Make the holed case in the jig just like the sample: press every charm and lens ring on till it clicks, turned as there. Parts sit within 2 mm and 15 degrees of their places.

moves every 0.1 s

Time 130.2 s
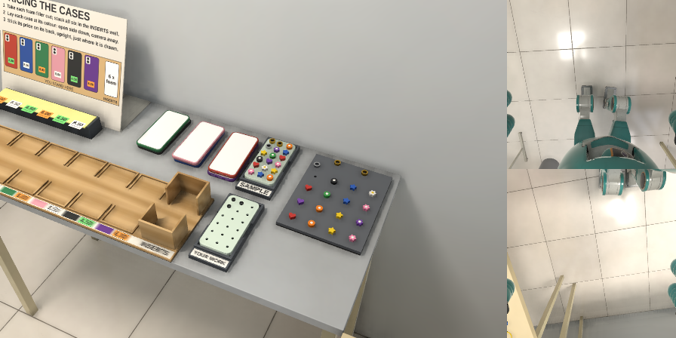C544 R420646290500600501414499551126t500425646i512574647m488574647e440624227 L372651355501600500586499450126t500575645i512426647m488426647e307629363

hold
B502499500
B507498501
B514496501
B522494502
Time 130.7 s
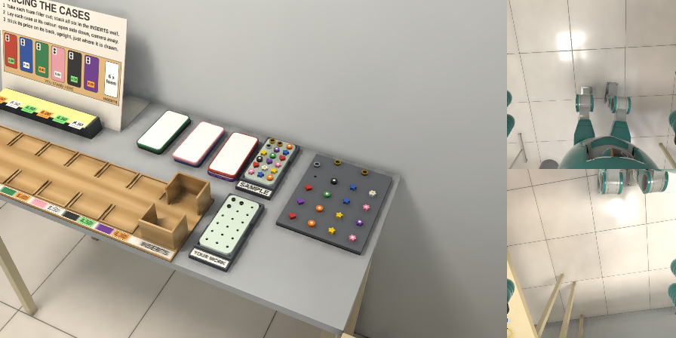C544 R423645293500600501414500551126t500425646i512574647m488574647e442624230 L374651358501600501587499450126t500575645i512426647m488426647e309629365

B529491502
B536489503
B542488503
B547487504
B551485504
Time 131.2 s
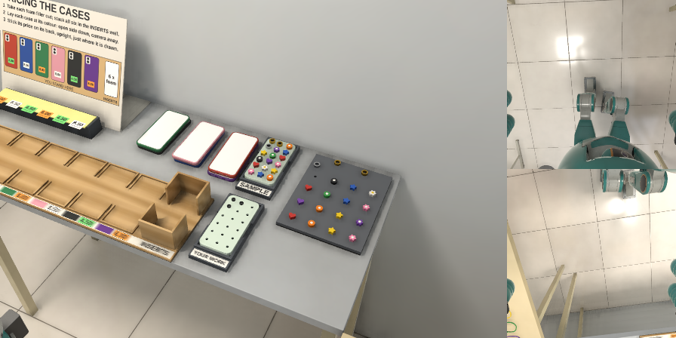C544 R439646311500600501413499550126t500425646i512574647m488574647e458624246 L390651375501600501587499451126t500575645i512426647m488426647e323629380

B556484505
B560483505
B562482505
B564481505
B567481506
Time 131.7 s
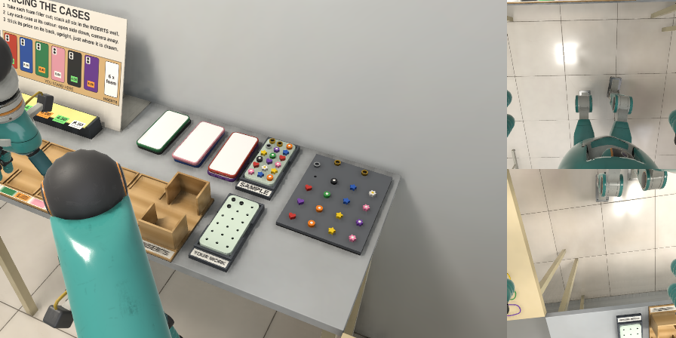C544 R464645337500600501412499548126t500425646i512574647m488574647e483624272 L414651401501600501588499453126t500575645i512426647m488426647e346629404

B567480506
B567480505
B566481505
B564482505
B562482505
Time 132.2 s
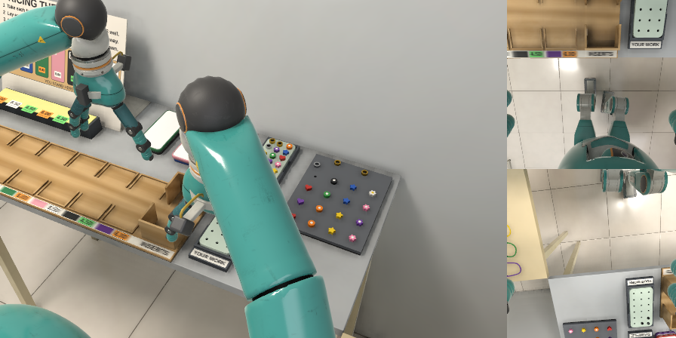C544 R490646367500600501411499547126t500425646i512574647m488574647e511624302 L439651429501600500589499455126t500575645i512426647m488426647e371629431

B558483505
B555484505
B551485504
B545487504
B539489503
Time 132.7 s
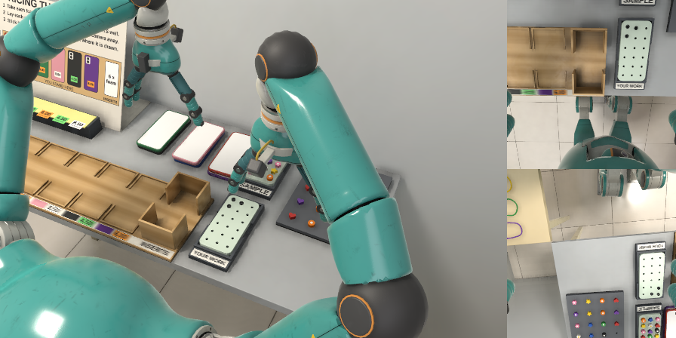C544 R510646390500600501411499545126t500425646i512574647m488574647e533624326 L458651451501600500590500456126t500575645i512426647m488426647e390629452

B533490503
B527492502
B520494502
B513496501
hold
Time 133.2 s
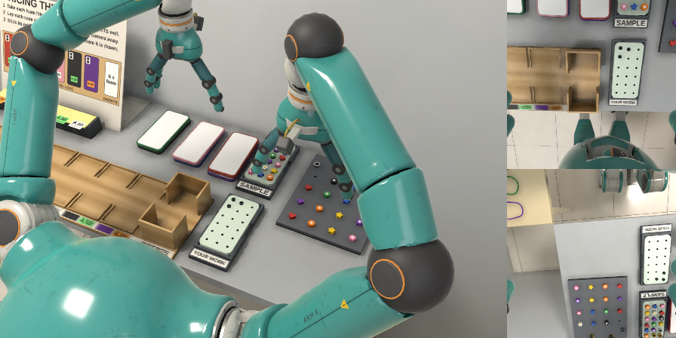C544 R518646399500600500410499544126t500425646i512574647m488574647e543624338 L465651461501600500590500457126t500575645i512426647m488426647e399629462

hold
hold
hold
hold
hold
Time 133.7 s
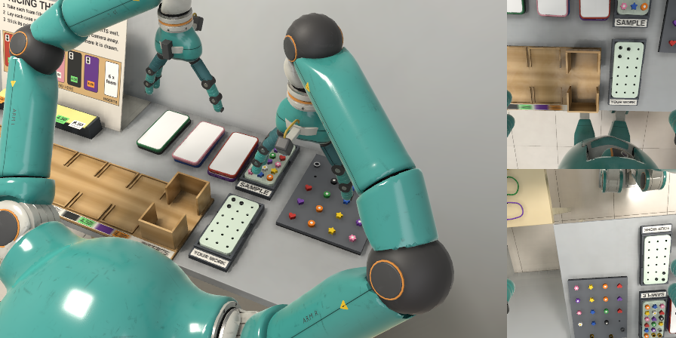C544 R518646399500600501410499544126t500425646i512574647m488574647e542624338 L465651460501600500590500457126t500575645i512426647m488426647e399629462

hold
hold
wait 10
R502499500501500500500
R505499499502500501500
R508498498504500501500
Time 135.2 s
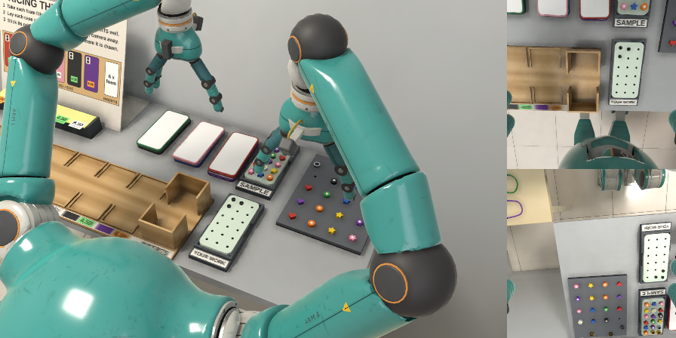C544 R519645399499600503410498544126t500425646i512574647m488574647e543624337 L465651460501600500590499457126t500575645i512426647m488426647e399629463

R510497498505499501500e505506489
R513497497506499502500e506507487
R515497497507499503500e510510486
R517497497508498503500e512512486
R520498497510498502500e513514485
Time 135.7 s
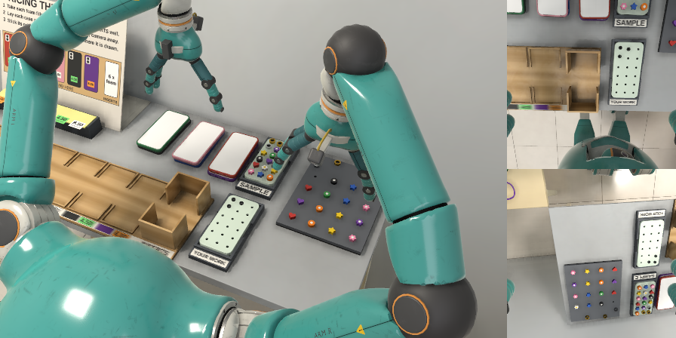C544 R527643397494598517410487541126t500425646i512574647m488574647e548629331 L465651460501600500590499457126t500575645i512426647m488426647e399629463

R521498497511497502500e515517485
R522499498511496503500e516519487
R524500500511496503500e517522489
R524501501512495503500e518524491
R523502504513494503500e519525493
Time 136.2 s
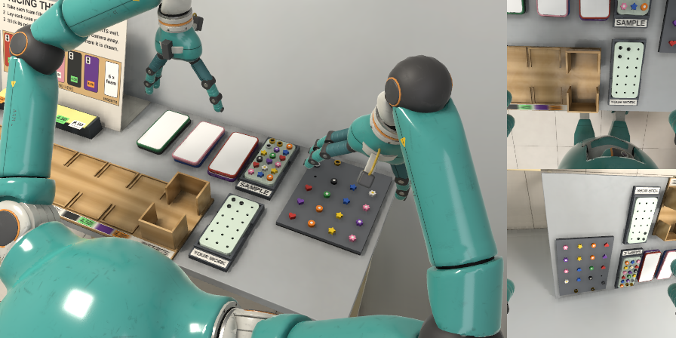C544 R540643398486592538408474529126t500425646i512574647m488574647e558641324 L465651460501600500590499457126t500575645i512426647m488426647e399629463

R522504506513493503500e520526497
R520505510513491502500e521528502
R518505514513490501500e521527507
R514505518512489500500e520526512
R509505522512488499500e519525517
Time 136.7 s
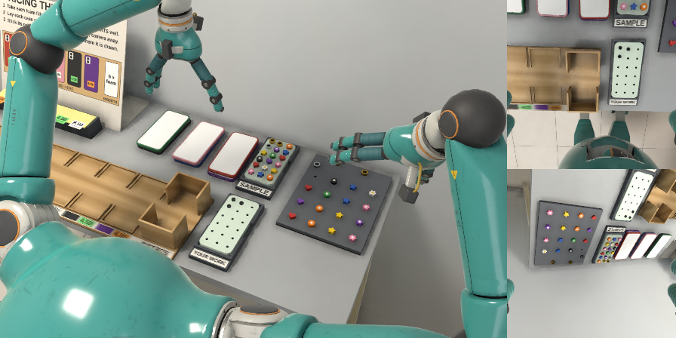C544 R550646406474580555406467504126t500425646i512574647m488574647e569656326 L465651460501600500590499457126t500575645i512426647m488426647e399629463

R505505527512487498500e518524521
R499503530513486497500e516521527
R492500533513485496500e514517532
R485497535512484494500e510510534
R480497535510484493500e507505537
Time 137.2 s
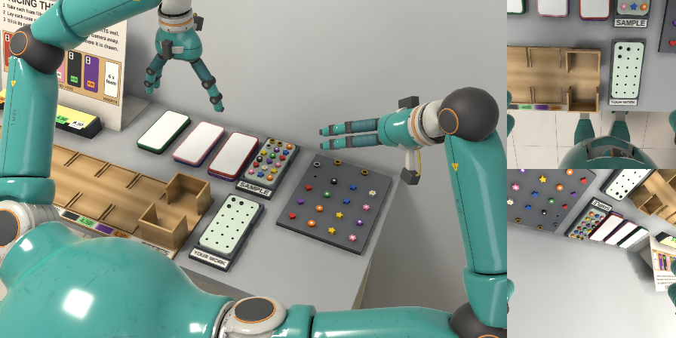C544 R546646424463568563407477470126t500425646i512574647m488574647e577666342 L465651460501600500590500457126t500575645i512426647m488426647e399629463

R480506529501490496500e504502534
R485519522490497500500e501498528
R487524517485500501500e499496525
R487523515484501500500e497492524
R486522513484501498500e495488524
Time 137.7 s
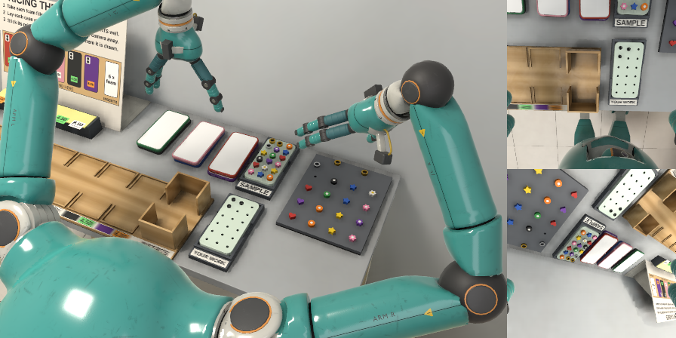C544 R537657434461581545409472470126t500425646i512574647m488574647e578664359 L465651460501600500590500457126t500575645i512426647m488426647e399629463

R486520510485502496500e494488523
R487518508485502494500e493487522
R488516507486502493500e492486520
R489514506487503493500e491485518
R491513504488504492500e490484516
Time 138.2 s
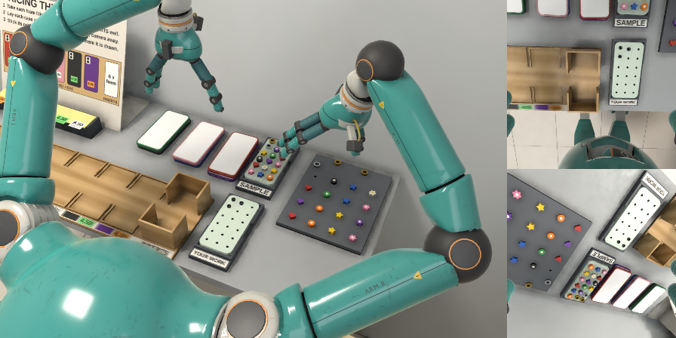C544 R530667438473594522404477482126t500425646i512574647m488574647e573657370 L465651460501600500590500457126t500575645i512426647m488426647e399629463

R493511502489504492500e490484513
R495508501491504492500e490485512
R496507501492504492500e490486511
R497506500493503492500e491487509
R498504499494503492500e491487507
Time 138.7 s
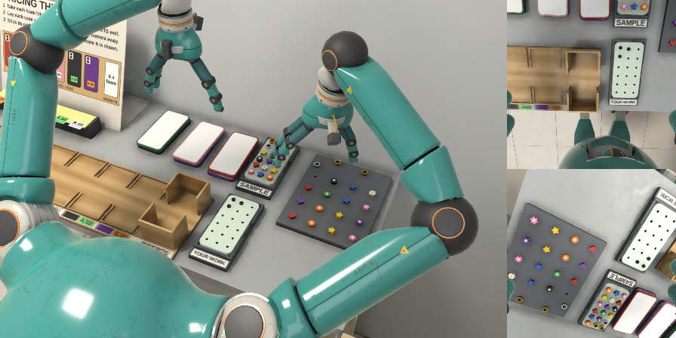C544 R528671438489599507401490491126t500425646i512574647m488574647e568649377 L465651460501600500590500457126t500575645i512426647m488426647e399629463

R498503499495504493500e492489506
R500502499495503494500
R500502499496503495500e494492503
R500501500498502496500
R500500499499501497500
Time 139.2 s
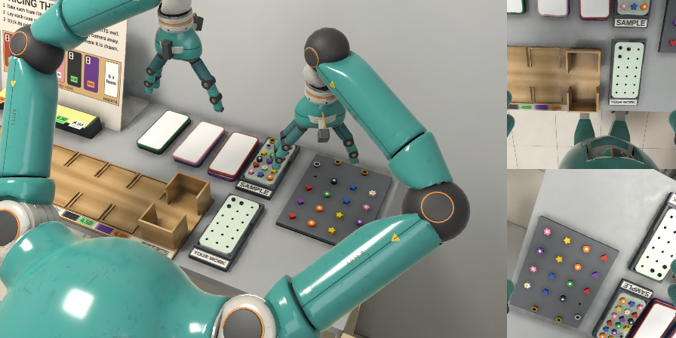C544 R528672437499600501400499497126t500425646i512574647m488574647e564644379 L465651460501600500590500457126t500575645i512426647m488426647e399629463

R500501500499501499500
hold
R500500500
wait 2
B503500500
B512500500
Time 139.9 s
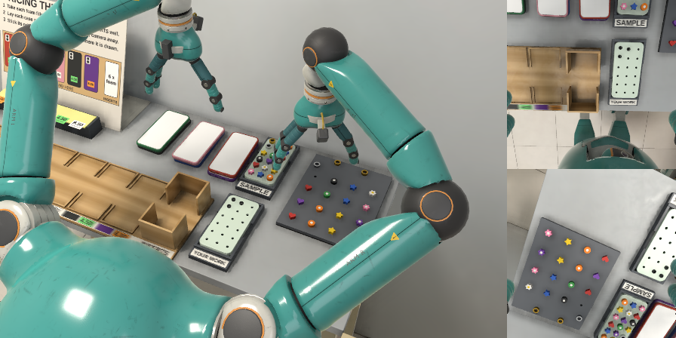C544 R528672437500600500400500498126t500425646i512574647m488574647e564644380 L465651460501600501590500457126t500575645i512426647m488426647e399629463

B519500500
B517500500
hold
hold
hold
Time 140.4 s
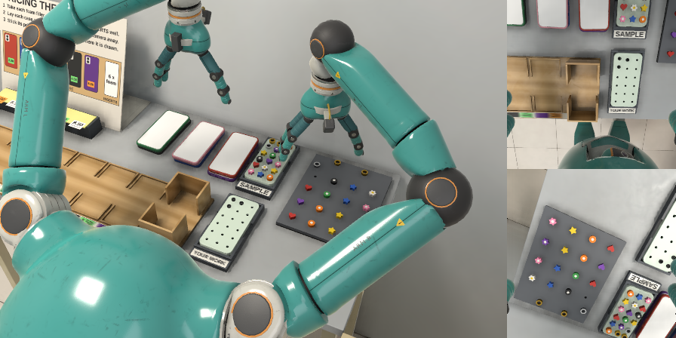C544 R531672443500600500400500498126t500425646i512574647m488574647e567644385 L468651466501600500590500457126t500575645i512426647m488426647e402629469

hold
hold
hold
hold
hold
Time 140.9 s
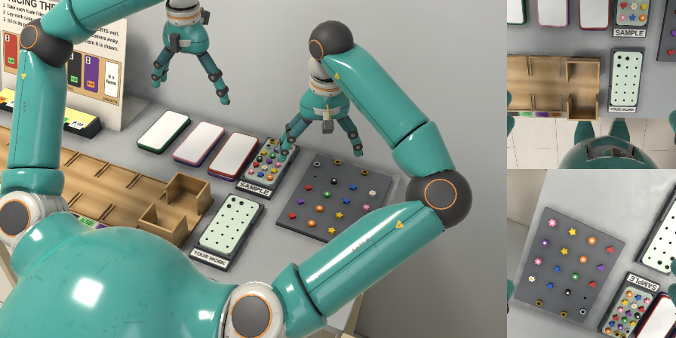C544 R531672443500600500400500498126t500425646i512574647m488574647e567644385 L467651466501600500590500457126t500575645i512426647m488426647e402629468

hold
R500507504500496500500t500503500i500497500m500497500 L495503503
R500513508500492500500t500512500i500489500m500489500 L489505505
R500519512500488500500i500488500m500488500 L484508507
R500523515500485500500t500510499i500489499m500489499 L481509509
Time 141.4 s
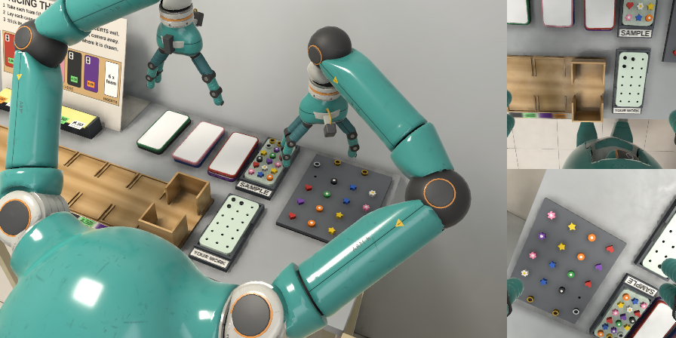C544 R531677446500600500401500486112t500435646i512564647m488564647e568646387 L463653468501600501590500457126t500575645i512426647m488426647e397631470

R501525516500485500500t500507499i500490499m500490499 L479510510
R501525516500485500500t500506500i500489500m500489500 L479510510
R500525515500484500500t500506500i500488500m500488500 L480509509
R500524515500484500500t500506500i500487497m500487497 L480509509
R501524516500485500500t500508500i500488493m500488493 L480510510
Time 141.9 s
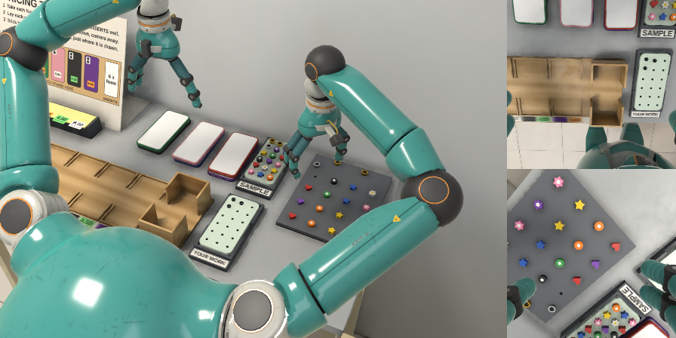C544 R531691455500600500410500457085t500445646i512547646m488547646e568653393 L452658473501600501590499457126t500575645i512426647m488426647e386636473

R501524516500485500500t500508500i500487486m500487486 L480510510e479507500
R500525515500484500500t500509499i500488487m500488487e499509509 L479510509
R500525515500485500500t500509495i500489491m500489491 L479509509
R500524516501485501500t500509491i500489496m500489496 L480509510
R501525516501485501500t500510488i500490499m500490499 L480510510
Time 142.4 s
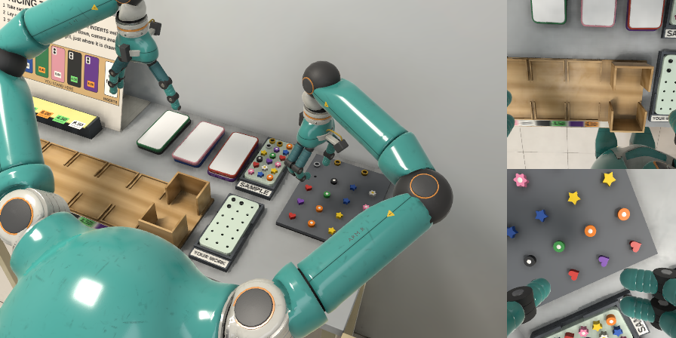C544 R532705463500600500426500433052t500459641i512527631m488527631e567659399 L440664478501600501590499457126t500575645i512426647m488426647e374641473

R501525515500485500500t500512489i500488500m500488500 L480509509
R500524515500484500500t500510492i500493500m500493500 L480509509
R500524515500484500500t500508496i500495500m500495500 L480510510
R501524515501486500500t500506499i500496500m500496500 L480510509
R500520512501488500500t500505500 L483508508
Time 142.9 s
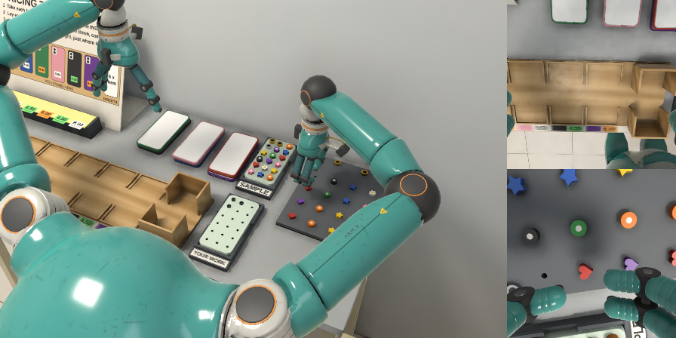C544 R532719472500600500449500414026t500473629i512516631m488516631e566667406 L429669483501600501590499457126t500575645i512426647m488426647e364647472

R500513509500491500500t500507500i500498500m500498500 L487506506
R500507504t500506500 L493503503
R500502501t500506500
Rt500505500
Rt500501499i500499499m500499499
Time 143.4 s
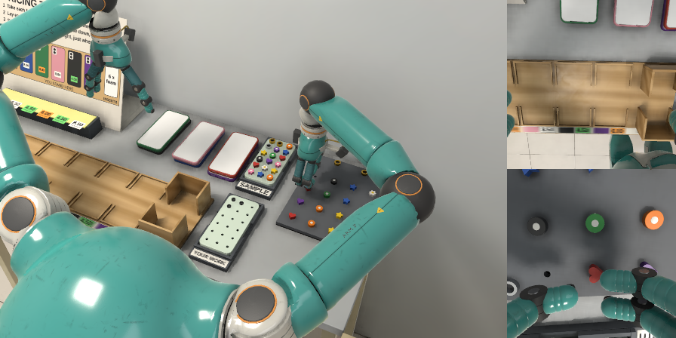C544 R532723474500600500456500410016t500482630i512514631m488514631e565669408 L426671485501600501590500457126t500575645i512426647m488426647e361649472

R500502500t500502500i500501500m500501500
R500513499t500501499i500498499m500498499
R500524498t500504499i500497499m500497499
R500521499t500501500i500500501m500500501
R500512499i500501501m500501501
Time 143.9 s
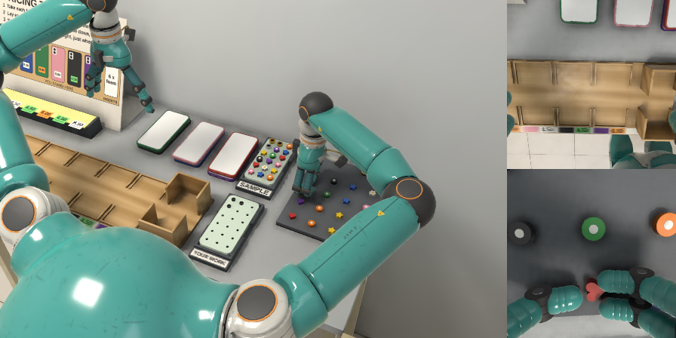C544 R532730474500600500456500410011t500485628i512513630m488513630e566672408 L426671485501600501590500457126t500575645i512426647m488426647e361649472

R499505500
hold
Rt500500501i500502501m500502501
hold
Rt500499501i500503501m500503501
R500502500
R500501500t500503501i500497501m500497501
Rt500504501i500496501m500496501
Rt500504501
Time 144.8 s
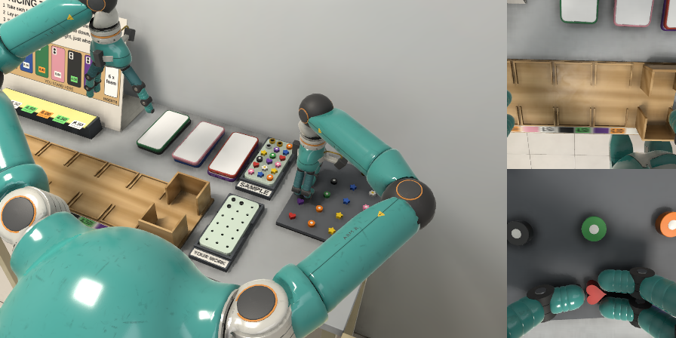C544 R532731474500600500456500410008t500487629i512512631m488512631e566672408 L426671485501600501590500457126t500575645i512426647m488426647e361649472

Rt500504500i500495500m500495500
R500502500t500504500i500495500m500495500
Rt500499500i500499500m500495500
R500501500t500500499i500499499m500499499
R500498500t500502498i500498498m500498498
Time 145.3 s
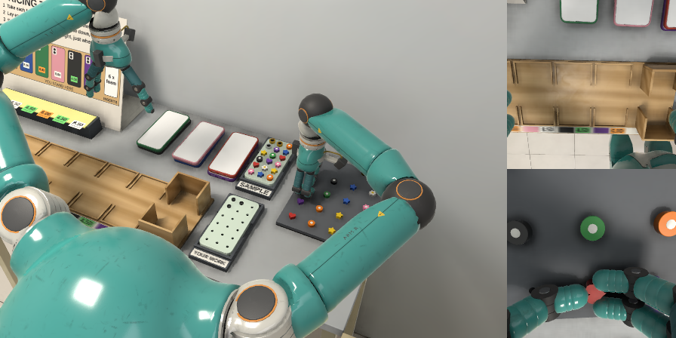C544 R532731474500600500456500410004t500488630i512509631m488508631e566672408 L426671485501600501590500457126t500575645i512426647m488426647e361649472

R500492500t500503498
R499484499t500504498e498489499
R496478497i500498499
R488476491t500503499
R478479483500499500500i500497499
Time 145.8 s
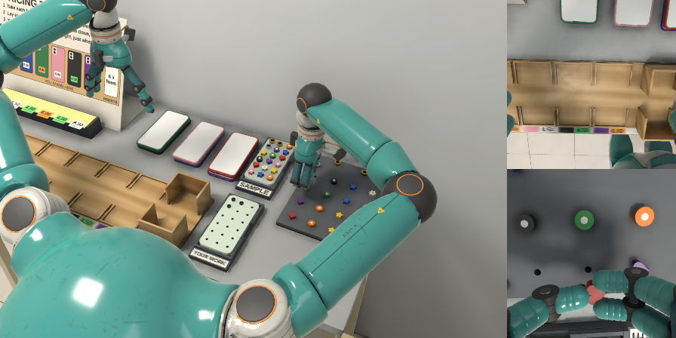C544 R529722472500600500456500410002t500490629i512509630m488508630e565667407 L426671485501600501590500457126t500575645i512426647m488426647e361649472

R468488477
R462496473
R460500471
R459501470500499500500
R459502470e491491507
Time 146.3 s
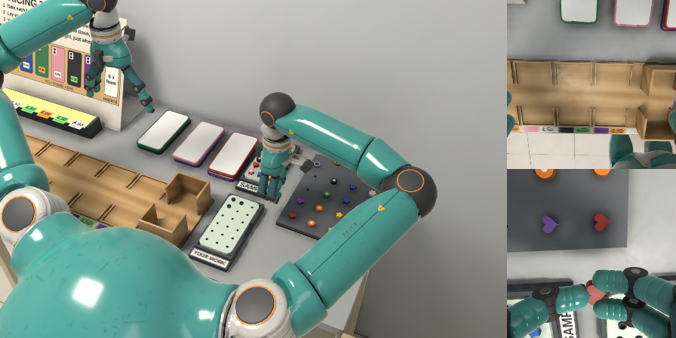C544 R509719457500600501457501410002t500490629i512509631m488508630e564664407 L426671485501600501590500457126t500575645i512426647m488426647e361649472

R461503472
R468505477
R477506483499499500500
R488505491
hold
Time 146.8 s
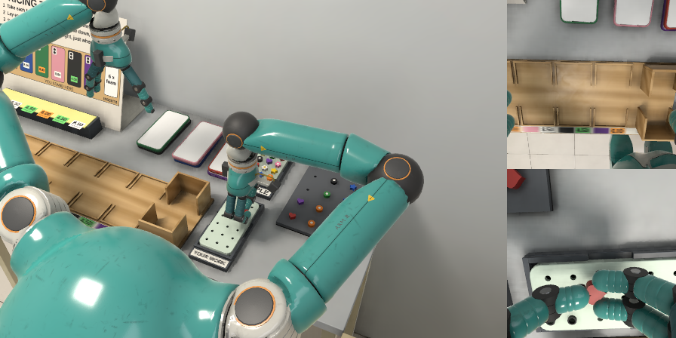C544 R493721446501600500458500409002t500490629i512509631m488508630e559662411 L426671485501600501590500457126t500575645i512426647m488426647e361649472

hold
hold
R498507500
R497514499
R499513499
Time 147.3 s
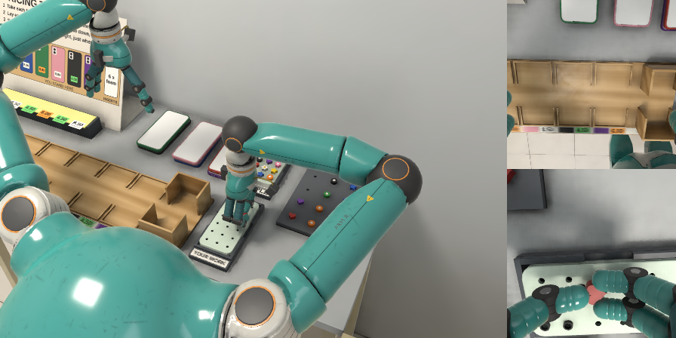C544 R493724446500600500458500409002t500490629i512509631m488508630e559663412 L426671485501600501590500457126t500575645i512426647m488426647e361649472

R500508500
R500506500
R500505500
hold
hold
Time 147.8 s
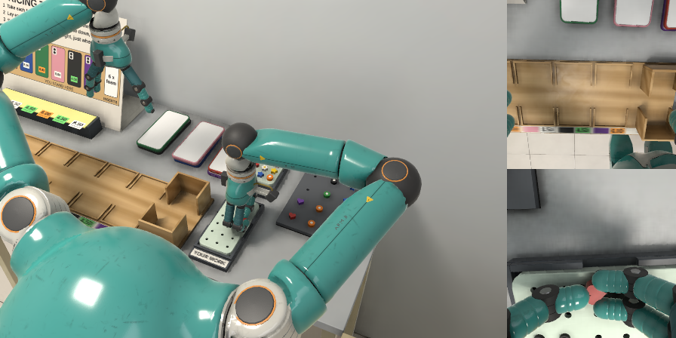C544 R493727446500600500458500409002t500490629i512509631m488508630e559665413 L426671485501600501590500457126t500575645i512426647m488426647e361649472

hold
R500502500
R500504500
hold
hold
